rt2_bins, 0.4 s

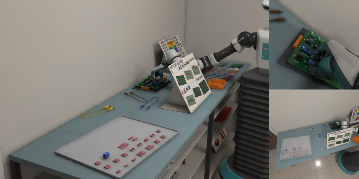R 455 -616 51, 0 0 -100, 26 -97 0, 21, tips 15 29 124, 22 64 126, 7 64 125, -10 42 56, -22 41 51. Base. Camera 2153 785 722, -69 -65 -31, -69 72 0

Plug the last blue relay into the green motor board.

0 126 111 159 130 128 120 199 128 128 128 130 128 128 127 128 128 128 127 131 129 127 131 128 128 128
